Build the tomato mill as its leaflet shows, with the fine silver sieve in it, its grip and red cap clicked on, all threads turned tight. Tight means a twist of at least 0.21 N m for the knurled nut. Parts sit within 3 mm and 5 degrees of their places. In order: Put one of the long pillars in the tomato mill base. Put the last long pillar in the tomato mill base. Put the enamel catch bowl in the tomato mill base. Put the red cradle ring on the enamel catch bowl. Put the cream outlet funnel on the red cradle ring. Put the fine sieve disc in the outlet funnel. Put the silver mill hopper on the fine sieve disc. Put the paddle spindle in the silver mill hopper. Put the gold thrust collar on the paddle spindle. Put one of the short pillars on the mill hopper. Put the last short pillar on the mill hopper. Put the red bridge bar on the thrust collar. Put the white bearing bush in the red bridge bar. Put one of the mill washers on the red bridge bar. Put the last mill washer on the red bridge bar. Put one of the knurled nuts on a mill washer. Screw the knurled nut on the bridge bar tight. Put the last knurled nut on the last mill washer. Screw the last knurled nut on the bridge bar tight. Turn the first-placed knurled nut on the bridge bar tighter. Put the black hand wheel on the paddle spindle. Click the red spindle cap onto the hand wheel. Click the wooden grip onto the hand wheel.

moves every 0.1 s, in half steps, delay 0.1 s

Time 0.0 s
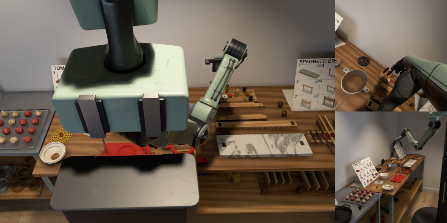C545 R553698502500600500498500600115t519487648i527625649m505626650r484626645e517687413

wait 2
Ri501500500m501500500r500488501
Ri502500500m502500500r500451492
Ri503500500m502500500r502429465
Rm502500500r503438437
Rr503470443
hold
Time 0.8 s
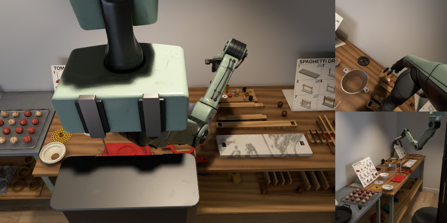C545 R553698503500600500498500600115t519487647i530625649m508626650r486549599e517687413

Rr500500491
Rr500500498
B499500498
B495500492
B490500484
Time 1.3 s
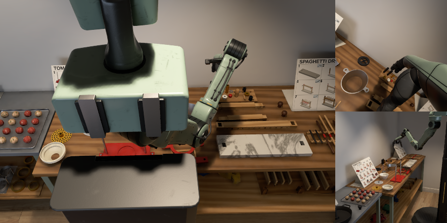C545 R554698502500600500499500600115t519487647i530625649m508626650r486548580e517687412

B485500477
R502496494 B480501470
R502498494 B476501462
B472501457
R501500498 B469501452
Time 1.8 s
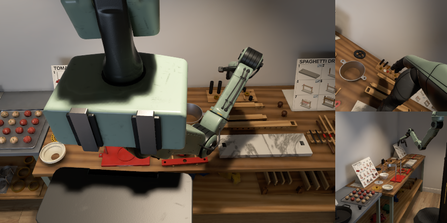C545 R572698482500600500510500599115t519487647i530625649m508626650r486548580e526687395

B466502446
B463502442
B460502440
R499498497 B459502437
B458503435
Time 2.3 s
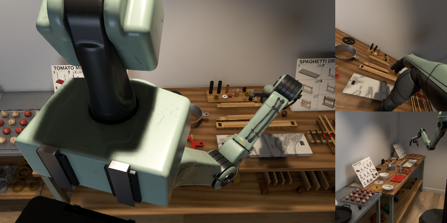C545 R596699443500600500529500596115t519487647i530625649m508626650r486548580e534687369

B458503434
B458503436
B459503438
B460503439
B462502442
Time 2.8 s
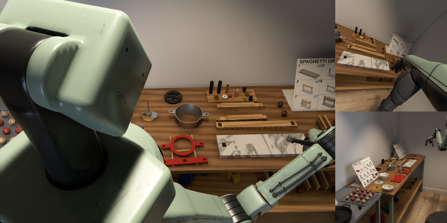C545 R617698380500600500555500584115t519487647i530625649m508626650r486548580e537687324

B464502446
B467502449
B470502454
B475501462
R500500504 B479501469
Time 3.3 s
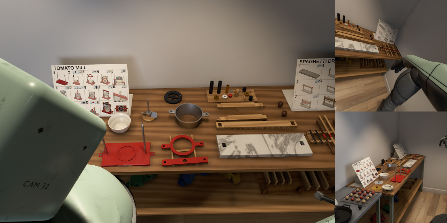C545 R621698336500600500569500572115t519487647i530625649m508626650r486548580e532687300

B483501474
B488501481
B493501488
R500500504
B505501498
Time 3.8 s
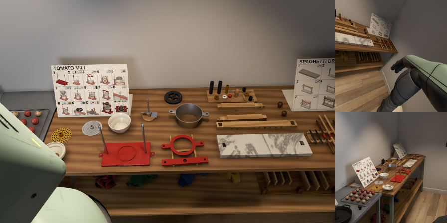C545 R619698316500600500575500566115t519487647i530625649m508626650r486548580e528687287

R500502504 B513501499
B521500497
B529500495
B536500495
B542500496
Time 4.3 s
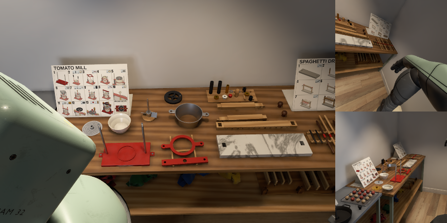C545 R627698324500600500575500566115t519487647i530625649m508626650r486548580e537687296

B548500497
B553500497
B556500497
B558500497
B561500498
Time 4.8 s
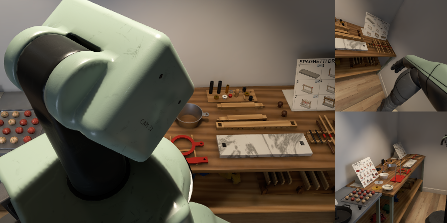C545 R649698343500600500575500566115t519487647i530625649m508626650r486548580e560687315

B561500498
B560499498
B558499498
B555499500
B550500501
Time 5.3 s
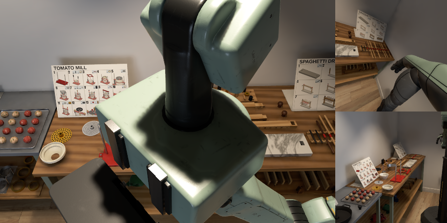C545 R674698364500600500576500565115t519487647i530625649m508626650r486548580e585687337

B545500501
B539499499
B533499499
B525500502
B517500502
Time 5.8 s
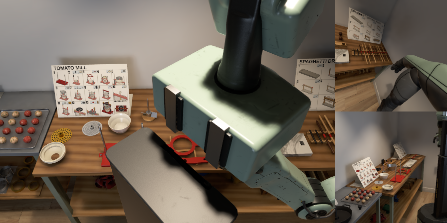C545 R692699379500600500576500565115t519487647i530625649m508626650r486548580e600687350

B509500500
hold
hold
hold
hold
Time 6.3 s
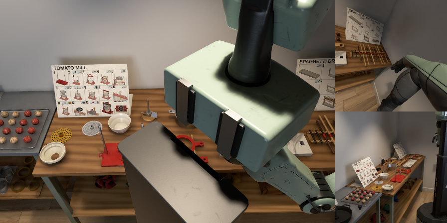C545 R694698381500600500576500565115t519487647i530625649m508626650r486548580e602687352

hold
hold
hold
hold
hold
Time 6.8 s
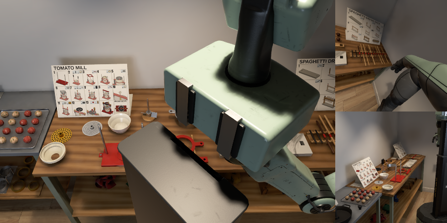C545 R694698381500600500576500565115t519487647i530625649m508626650r486548580e602687352

hold
B500500502
B502500508
B503500516
B504500524
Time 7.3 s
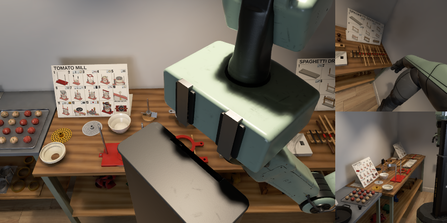C545 R693698384500600500575500567115t519487647i530625649m508626650r486548580e602687354

R500500504 B506500532
R499500504 B508500540
B509500546
B510500552
R499500502 B510501557
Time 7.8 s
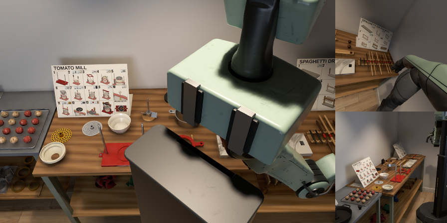C545 R687698412500600500564500577115t519487647i530625649m508626650r486548580e601687370

B511501560
B512501562
B512501564
R499500502 B512501565
B512501563
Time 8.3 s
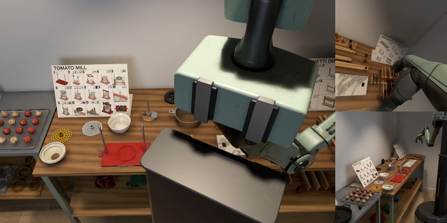C545 R667698454500600500544500590115t519487647i530625649m508626650r486548580e594687393

B512501562
B511501559
B510501555
B509501550
B508501545
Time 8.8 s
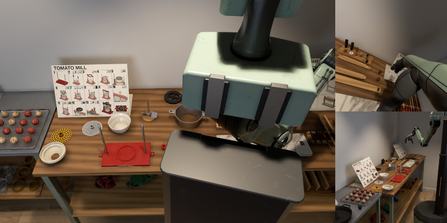C545 R640698489500600500522500598115t519487647i530625649m508626650r486548580e583687412

B507500538
R501500498 B506500531
B505500524
R503500497 B503500516
hold
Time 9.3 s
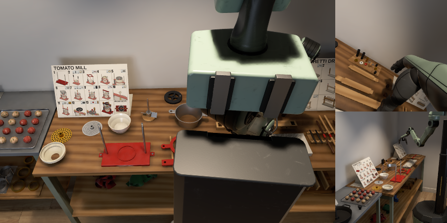C545 R622698505500600500510500600115t519487647i530625649m508626650r486548580e576687420

hold
hold
hold
hold
hold
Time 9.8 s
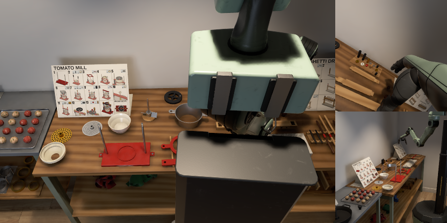C545 R622698505500600500509500600115t519487647i530625649m508626650r486548580e576687420

R500506500
R501516498e500516500
R500530500e502532501
R500540500e500542500
R499550502e497544497
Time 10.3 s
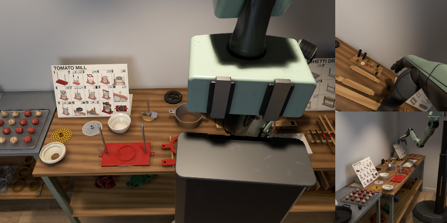C545 R622704505500600500509500600115t519487647i530625649m508626650r486548580e576693420

R500550500e497544497
R498542499e498542499
R498538499e500540500
R500538500e500540500
R500538500e500540500
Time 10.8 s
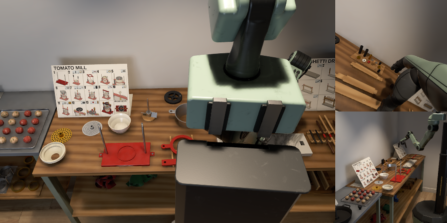C545 R622716505500600500509500600115t519487647i530625649m508626650r486548580e575705420

R500540500e500540500
R500540500e500540500
R500540500e500540500
R500538500e500540500
R500538500e500540500
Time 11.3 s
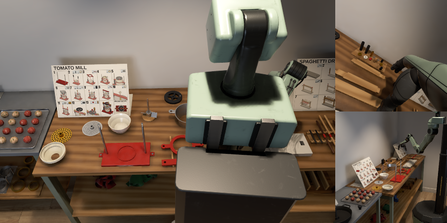C545 R622727505500600500509500600115t519487647i530625649m508626650r486548580e575716420

R500532500e501538503
R500520500e503528503
hold
hold
hold
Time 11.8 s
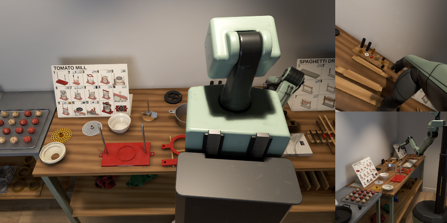C545 R622733505500600500509500600115t519487647i530625649m508626650r486548580e576722420

hold
hold
R482506519500504500500t500502501i500495501m500498500
R463512539500508500500t500506501i500492501m500494500
R446518558500512500500t500509501i500489500m500491500
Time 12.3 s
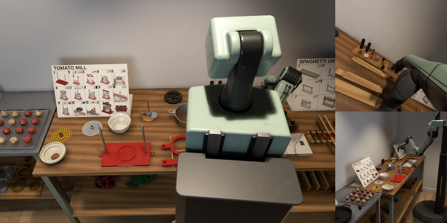C545 R618734509500600500512500599114t520488648i530620650m508624650r486548580e573722422

R435522571500516500500t500511501i500490500m500489500
R430524573501516498500t500509501i500490500m500489500
R431524574501516498500t500506500i500490500m500489500
R431522574500516500500t500504499i500489500m500489500
R431522574503516499500t500502498i500489500m500489500
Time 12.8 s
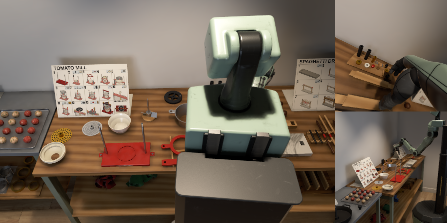C545 R600741530499600499527501596084t520502649i530603650m508606650r486548580e562721431

R431522576503516499500t500506499i501489500m500489500
R431522576501516498500t500508500i500489500m500489500
R431522574503516499500t500510500i500494500m500489500
R431522574503516499500t500511500i500495500m500495500
R431520574503516499500t500511500i500496500m500495500
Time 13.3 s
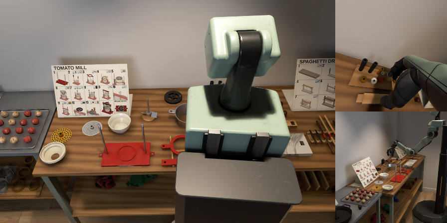C545 R581747550500600499542501591058t520513649i530590650m508590650r486548580e551715442

R431520574503516499500t500511500m500497500
R437520570503514499500t500502500
R442518563502514501500t501513498i499492499m500491498r500501497
R451514551502512501500t500501500i501500500m500499500r500501500
R464510541503508499500t500503500i500501500r500500501
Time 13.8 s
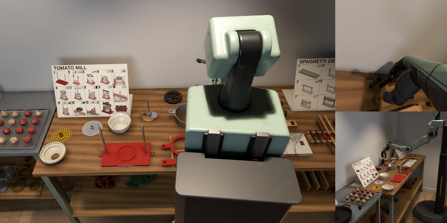C545 R564753569500600499554501584037t520527648i530583650m508583649r486549578e542700456

R476506527503506499500
R490502513
hold
R500500500
R500500500
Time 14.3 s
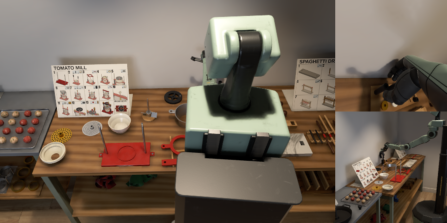C545 R561754572500600500556500583042t520525649i530586650m508586650r486548580e540695459

hold
hold
R500514500
R501530498
R500532500
R500528500
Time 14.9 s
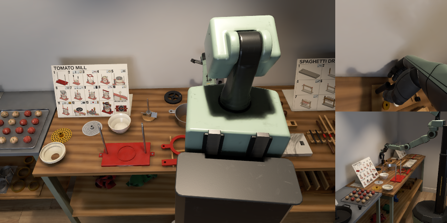C545 R561759572500600500556500583042t520525649i530586650m508586650r486548580e540695459

R498522499
R500516500
R500506500
R500502500
hold
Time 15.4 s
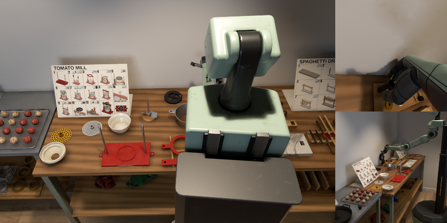C545 R561763572500600500556500583042t520525649i530586650m508586650r486548580e540695460

hold
Rt500501500i500498500m500498500
Rt500504500i500495500m500495500
hold
Rt499504500i500495500m500495500
Rt499504500i500495500m500495500
Rt500504500i500495500m500495500
